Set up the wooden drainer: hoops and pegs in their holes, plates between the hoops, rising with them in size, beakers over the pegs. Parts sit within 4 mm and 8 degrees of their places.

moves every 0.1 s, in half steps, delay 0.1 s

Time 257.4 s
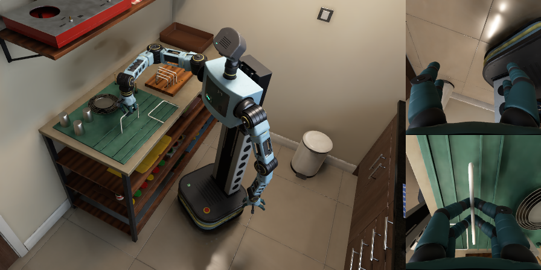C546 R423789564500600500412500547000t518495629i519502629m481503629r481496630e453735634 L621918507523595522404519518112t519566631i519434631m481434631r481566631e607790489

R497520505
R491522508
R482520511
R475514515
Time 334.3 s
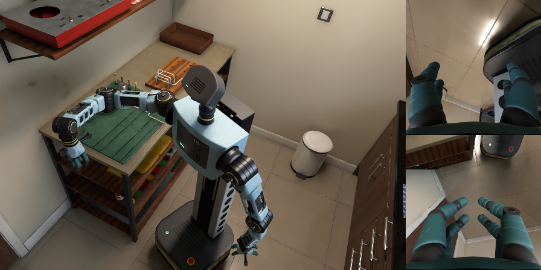C546 R396761447507600497582493443017t518483632i519516631m481516631r481484631e411729519 L598910428520595525402519503112t519566631i519434631m481434631r481566631e587782408

R538498479492478488500
R520498488495488493500
hold
hold
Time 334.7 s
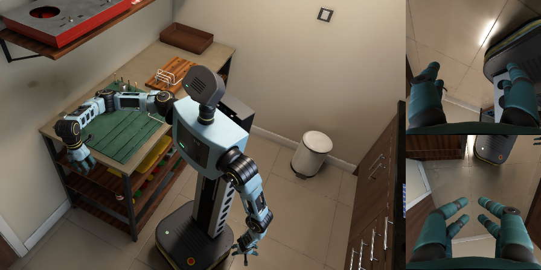C546 R402761443514599494587485454017t518483632i519516631m481516631r481484631e411730518 L598910428520595525402519503112t519566631i519434631m481434631r481566631e587782408

hold
hold
R502502501
R500506500501502506500
R497512497502504510500
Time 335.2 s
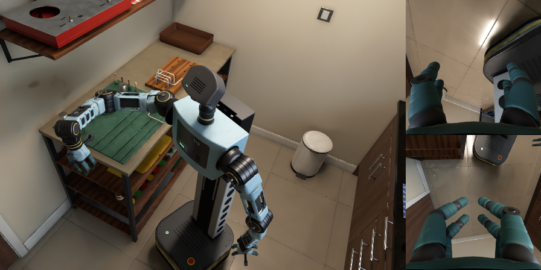C546 R402761443513599494587485454017t518483632i519516631m481516631r481484631e411730518 L598910428520595525402519503112t519566631i519434631m481434631r481566631e587782408

R493518492505506517500
R492524488505508522500
R488528483505510529500e501516483
R485530477504512537500e502520478
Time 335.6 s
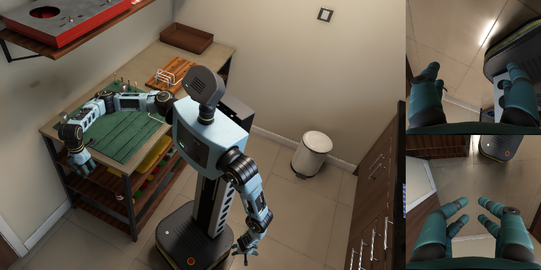C546 R399766441499600497586499449017t518483632i519516631m481516631r481484631e411731516 L598910428520595525402519503112t519566631i519434631m481434631r481566631e587782408

R484532472501514544500e503524477
R483528463496516550500e505530471
R485522457492516555500e507534469
R487514449484516559500e509538466
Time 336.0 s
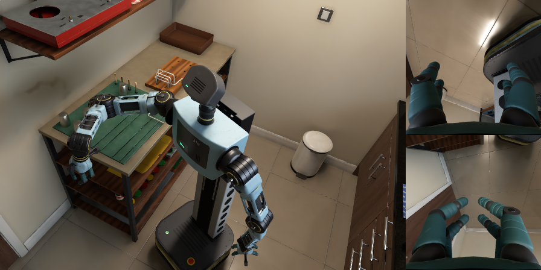C546 R395771435471596497578521441017t518483632i519516631m481516631r481484631e412736511 L598910428520595525402519503112t519566631i519434631m481434631r481566631e587782408

R495502439476516562500e512542466
R504488431465516566500e515544466
R516470426452516566500e519546461
R527452424439514566500e521548468
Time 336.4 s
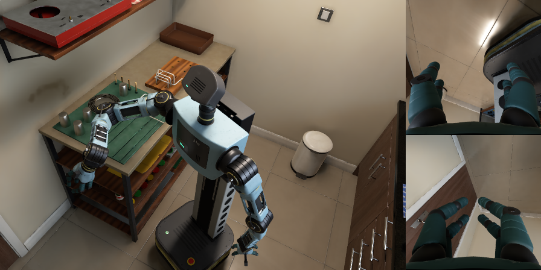C546 R394769425442580487563535431017t518483632i519516631m481516631r481484631e414743505 L598910428520595525402519503112t519566631i519434631m481434631r481566631e587782408

R529436426427510565500e522550476
R513424436416504566500e520546498
R488416452412494571500e512536530
R467414471416480579500e504522565
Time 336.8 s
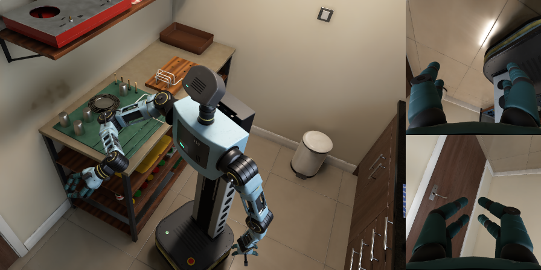C546 R396757412417541463549522416017t518483632i519516631m481516631r481484631e417750504 L598910428519595525402519503112t519566631i519434631m481434631r481566631e587782408

R470420486430460585500e500508595
R499440494450438588500e502498612
R540470491470418581500
R569504478489402555500
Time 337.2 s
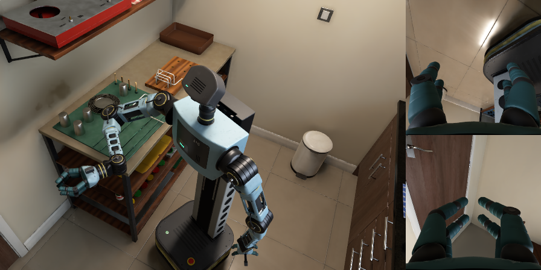C546 R393744409426485435562521424017t518483632i519516631m481516631r481484631e417751519 L598910428520595525402519503112t519566631i519434631m481434631r481566631e587782408

R573524461505396517500
R562524452513398477500
R552508455519406448500
R549490470524412432500
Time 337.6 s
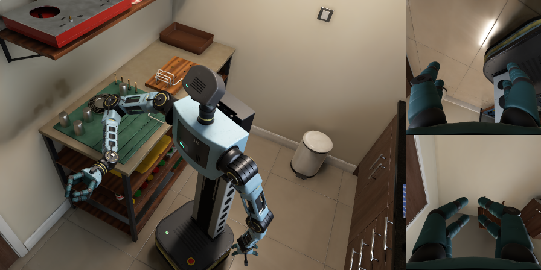C546 R405747401472487405593519470017t518483632i519516631m481516631r481484631e417745529 L598910428520595525402519503112t519566631i519434631m481434631r481566631e587782408

R556474491530416427500
R570470512540418432500e491464508
R583478528549422445500e490466500
R587502542563428463500e489470491
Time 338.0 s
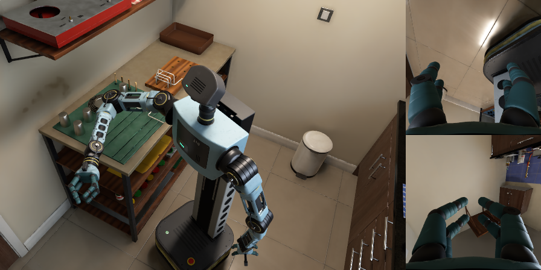C546 R419744401522511403596479520017t518483632i519516631m481516631r481484631e415740530 L598910428520595525402519503112t519566631i519434631m481434631r481566631e587782408

R576532556578440480500e488472483
R551558567591456496500e488472477
R518570576599476508500e488470477
R486572584600494516500e489470476
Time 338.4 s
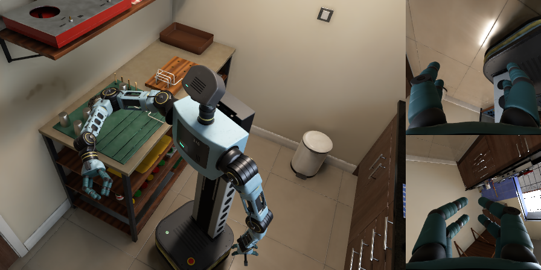C546 R428753410544547423588464529017t518483632i519516631m481516631r481484631e414735527 L598910428520595525402519503112t519566631i519434631m481434631r481566631e586782408

R457562589596512524500e490472477
R437548591591524527500e491470480
R427530588583534531500e492474478
R422514584575542532500e492472481
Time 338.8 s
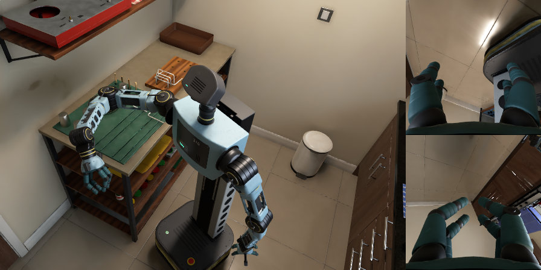C546 R420763425530584454594467501017t518483632i519516631m481516631r481484631e412731524 L598910428520595525402519503112t519566631i519434631m481434631r481566631e587782408

R425502578563544533500e494474482
R430492572553544530500e496478486
R440486562543540527500e497484488
R452482554535534523500e497486488
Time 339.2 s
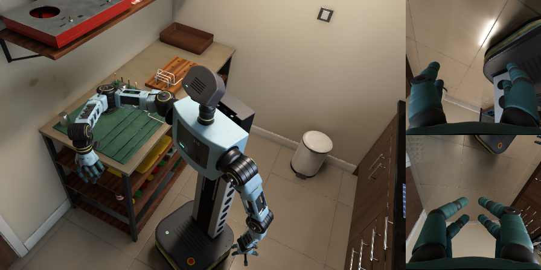C546 R406763438505598482594489468017t518483632i519516631m481516631r481484631e411727522 L598910428520595525402519503112t519566631i519434631m481434631r481566631e587782408

R463482542526528518500e498490490
R476486530517520514500
R486490517511512509500
hold
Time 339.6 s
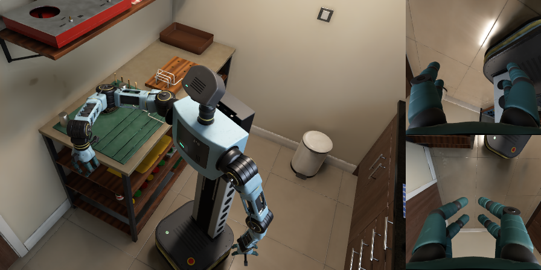C546 R402761443497600491590499457017t518483632i519516631m481516631r481484631e411726521 L598910428520595525402519503112t519566631i519434631m481434631r481566631e587782408

hold
hold
hold
hold
B501500496
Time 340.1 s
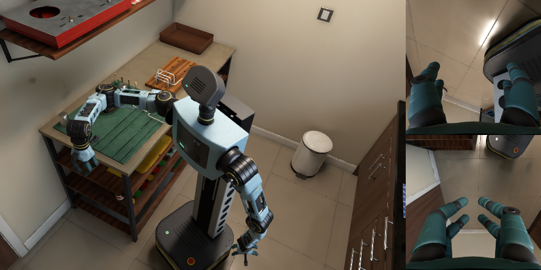C546 R402761443496600492590500457017t518483632i519516631m481516631r481484631e411726521 L598910428520595525402519503112t519566631i519434631m481434631r481566631e587782408

B501499488
B500498478
B500497470
B501496462
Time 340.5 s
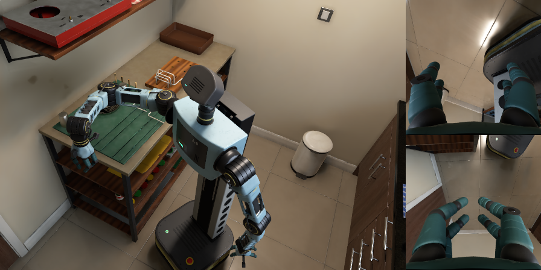C546 R399761453496600493587500450017t518483632i519516631m481516631r481484631e413726528 L593910424521595523402519511112t519566631i519434631m481434631r481566631e582782405

B501495454
B501494447
R501500503 B501493440
B501493434
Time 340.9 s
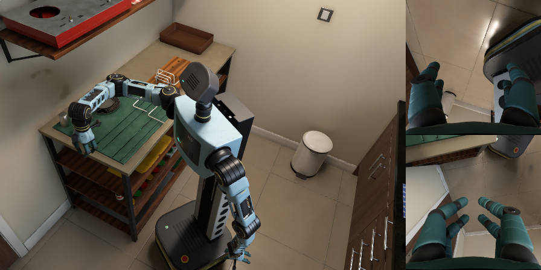C546 R395761474495600493579500438017t518483632i519516631m481516631r481484631e420726548 L583910417524595520405519525112t519566631i519434631m481434631r481566631e568782400

B501493430
B501492426
B502491423
B502491420
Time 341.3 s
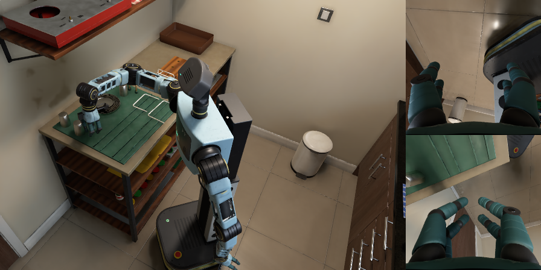C546 R395761507493600495563500422017t518483632i519516631m481516631r481484631e436726574 L565910410528595514413519545112t519566631i519434631m481434631r481566631e546782396

B501492419
B501492419
B501491419
B501491421
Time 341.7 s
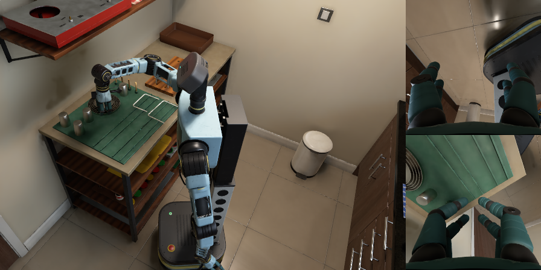C546 R405761547492600497539500408017t518483632i519516631m481516631r481484631e460726597 L542910406531595506429519568112t519566631i519434631m481434631r481566631e523782397

B501492424
B501492427
B501493431
B501494437
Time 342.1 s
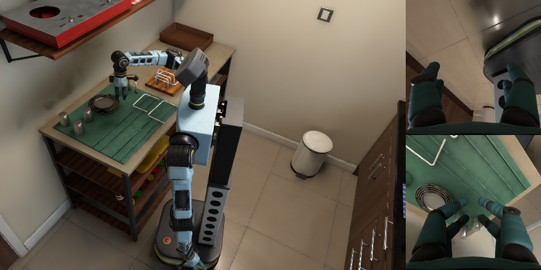C546 R418761572492600498520500402017t518483632i519516631m481516631r481484631e486726612 L525910407532595500443519580112t519566631i519434631m481434631r481566631e502782403

B501494444
B501494450
B501495457
B501497465
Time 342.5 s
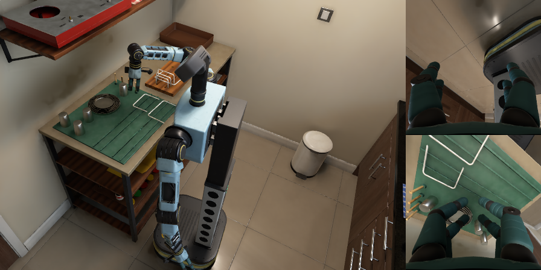C546 R434761592491600499504500400017t518483632i519516631m481516631r481484631e505726619 L511910411531595494458519588112t519566631i519434631m481434631r481566631e489782411

B501498474
B500498482
B500499491
hold
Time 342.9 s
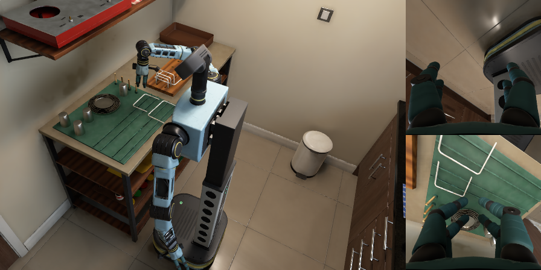C546 R438761596491600500499500400017t518483632i519516631m481516631r481484631e513726621 L508910412531595493462519590112t519566631i519434631m481434631r481566631e484782414

hold
R504500503500498500500t500502500i500499500m500499500r500501500
R518506527500490500500
R537516558500478500500
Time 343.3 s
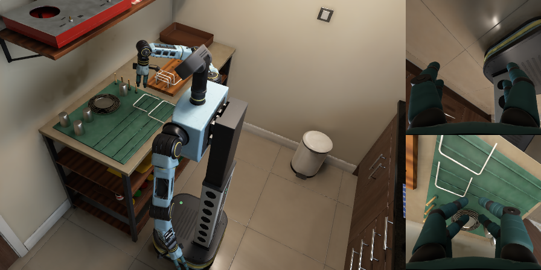C546 R439761597492600500501500400015t518485632i519516631m481516631r481485631e514726621 L508910412531595493462519590112t519566631i519434631m481434631r481566631e484782414

R552524588500468500500m500499500
R564528607500460500500
R568532616500456500500
R570532619501454502500
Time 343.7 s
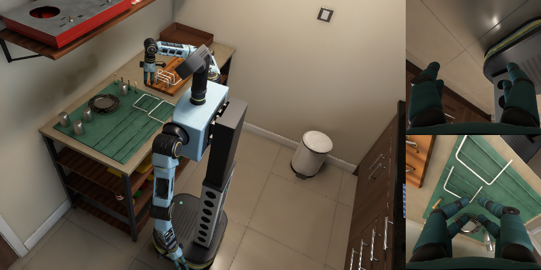C546 R449767616492600497524499403014t518485632i519515631m481515631r481485631e527726623 L508910412531595493462519590112t519566631i519434631m481434631r481566631e484782414

R572534619501454502500
R572532619503454501500
R571532617502454499500
R569532618502454499500
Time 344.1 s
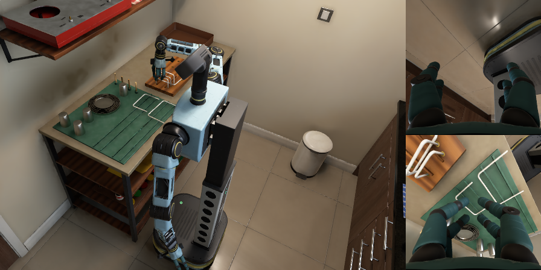C546 R460772633492600495546499411014t518485632i519515631m481515631r481485631e539725623 L508910412531595493462519590112t519566631i519434631m481434631r481566631e484782413

R569532618502454499500
R570532619503454501500
R570532619503454501500
R570532619503454501500
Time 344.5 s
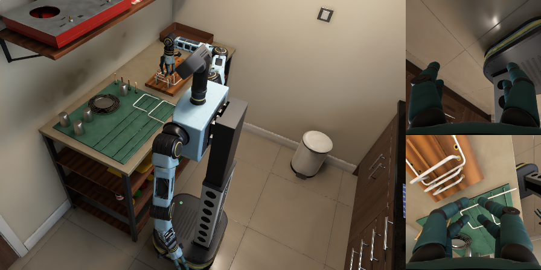C546 R471777653493600493567500426014t518485632i519515631m481515631r481485631e544725623 L508910412531595493462519590112t519566631i519434631m481434631r481566631e484782413

R571534617502454499500
R568534616502454499500
R564536607502456499500
R554542592502462499500
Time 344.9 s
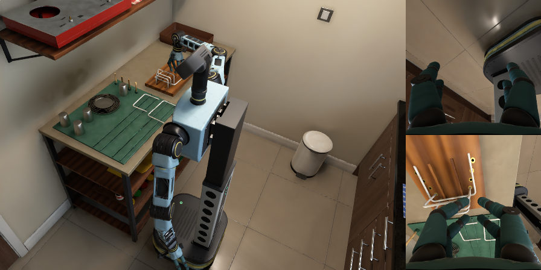C546 R483783672495599491584500446014t518485632i519515631m481515631r481485631e540727623 L508910412531595493462519590112t519566631i519434631m481434631r481566631e484782413

R534554555503474501500
R514562520
R500560496504494498500
R497548488
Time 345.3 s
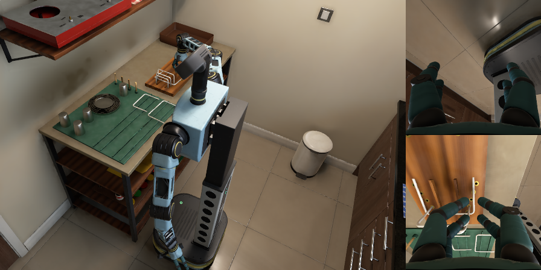C546 R487793679496600491590500456014t518485632i519515631m481515631r481485631e536730623 L508910412531595493462519590112t519566631i519434631m481434631r481566631e484782413

R497530488502498499500
hold
hold
hold
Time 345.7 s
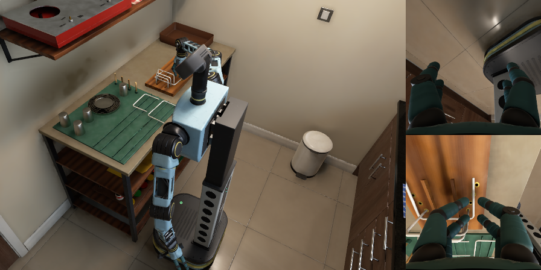C546 R487797678496600492590500457014t518485632i519515631m481515631r481485631e536731623 L508910412531595493462519590112t519566631i519434631m481434631r481566631e484782413

hold
hold
hold
R501496497
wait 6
R498528492
R498554487
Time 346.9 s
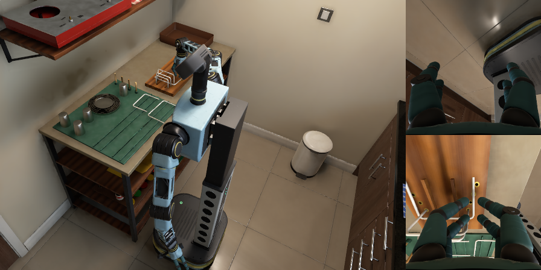C546 R487798677496600492590500457014t518485632i519515631m481515631r481485631e536731623 L508910412531595493462519590112t519566631i519434631m481434631r481566631e484782414

R496566482
R494556483e496508497
R494540483
R497524488
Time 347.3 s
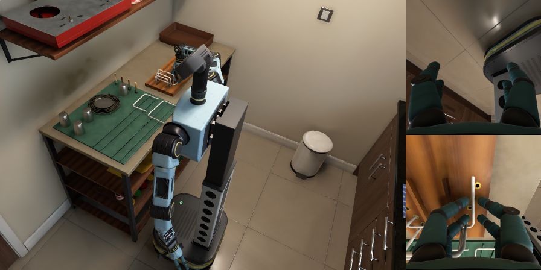C546 R486808675496600492590500457014t518485632i519515631m481515631r481485631e535733623 L508910412531595493462519590112t519566631i519434631m481434631r481566631e484782413

R498512492
R500504496
hold
Rt500500499
hold
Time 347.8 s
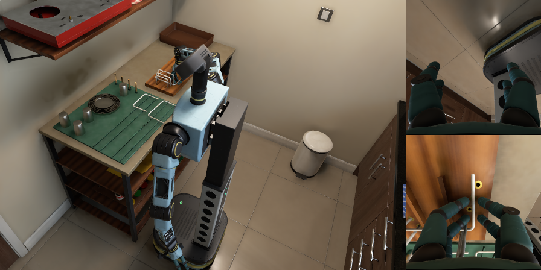C546 R485809674496600492590500457013t518486631i519515631m481515631r481485631e535733623 L508910412531595493462519590112t519566631i519434631m481434631r481566631e484782413

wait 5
R501496497t500504501i500495500m500495500r500506500
hold
Rt500505500i500495500m500495500r500506500
Rt500506500i500495500m500495500r500506500
Rt500506500i500495500m500495500r500504500
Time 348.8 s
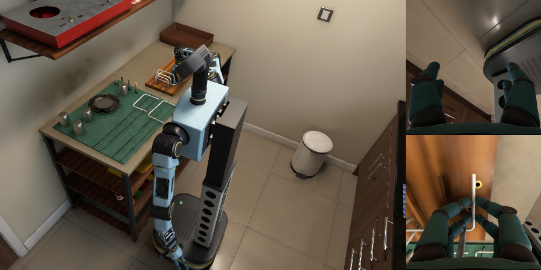C546 R485809674496600492590500457004t518490631i519511631m481510631r481490632e535733623 L508910412531595493462519590112t519566631i519434631m481434631r481566631e484782413

Rt500502499i500497499m500496499r500505498
Rt500506496i500489495m500489494r500512494
Rt500511494i500482491m500482490r500518490
Rt500512494i500481490m500480489r500520489
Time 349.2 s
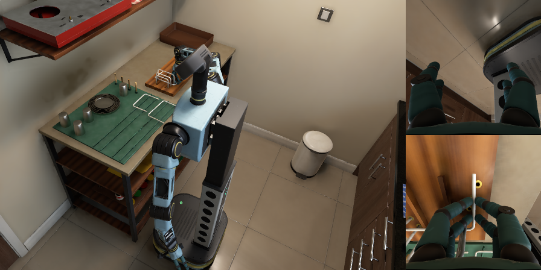C546 R485809674496600492590500457000t518493630i519509631m481509631r481492631e535733623 L508910412531595493462519590112t519566631i519434631m481434631r481566631e484782413

hold
Rt500510495i500482490
Rt500508496i500486493m500486493r500515492
Rt500507497i500488494m500487494r500514493
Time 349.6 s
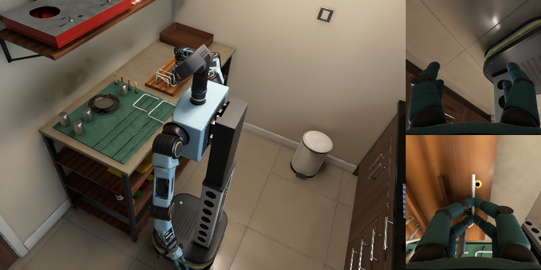C546 R485809674496600492590500457000t518496629i519505629m481505630r481496630e535733623 L508910412531595493462519590112t519566631i519434631m481434631r481566631e484782413

Rt500507497m500488494r500513493
Rt500505498i500491495m500490495r500510495
Rt500502499i500494497m500494497r500507497
Rt500503499i500493497m500493497r500508497
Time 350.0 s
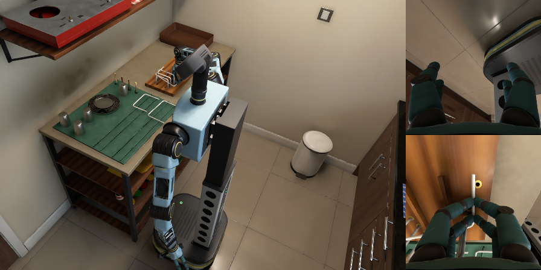C546 R485809674496600492590500457000t518495630i519507630m481506630r481495630e535733623 L508910412531595493462519590112t519566631i519434631m481434631r481566631e484782413

Ri500495498m500493497r500507497
Rt500502499
hold
hold
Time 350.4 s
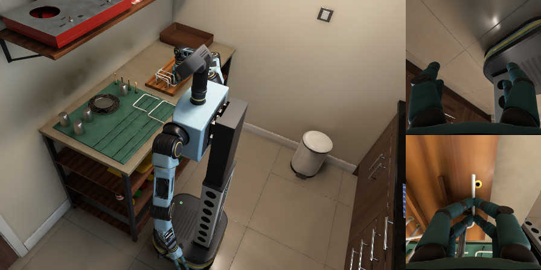C546 R485809674496600492590500457000t518495630i519505630m481506630r481494631e535733623 L508910412531595493462519590112t519566631i519434631m481434631r481566631e484782413

Rt500503499
R502496499
hold
R502494499
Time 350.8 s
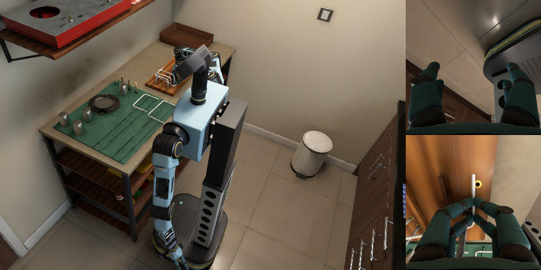C546 R485809674496600492590500457000t518495630i519506630m481506630r481494631e535733623 L508910412531595493462519590112t519566631i519434631m481434631r481566631e484782413

hold
R499494498
R499494498
R501494497
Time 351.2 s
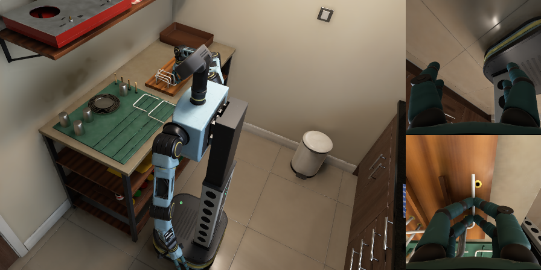C546 R485808674496600492590500457000t518495630i519506630m481505630r481495630e535733623 L508910412531595493462519590112t519566631i519434631m481434631r481566631e484782413

R501494497
R501494497502500499500t500504498i500493497m500493497r500508496
R502494499512500497500t500504499i500494498m500494498r500507497
R501492502522500491500i500493497m500493497
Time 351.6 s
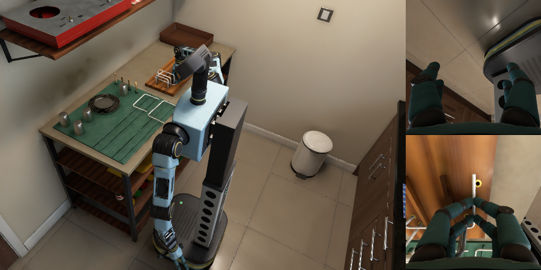C546 R485807674497600493590500457000t518494630i519506630m481506630r481494631e536732623 L508910412531595493462519590112t519566631i519434631m481434631r481566631e484782413

R501492502530500488500t500505498i500492496m500491496r500509496
R501492502530500488500t500506497i500490495m500491495r500510495
R501494502522500491500t500507497i500489495m500489495r500511495
R502496499t500502500i500497499m500497499r500503499
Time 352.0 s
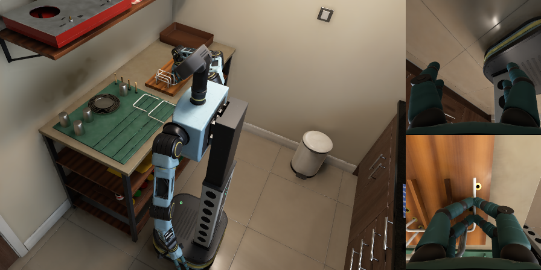C546 R486806675504600509590500457000t518495630i519506630m481506630r481495630e539731623 L508910412531595493462519590112t519566631i519434631m481434631r481566631e484782413

Rt500501500
Rt500501499i500497499m500497498
Rt500502499r500504498
Rm500496498
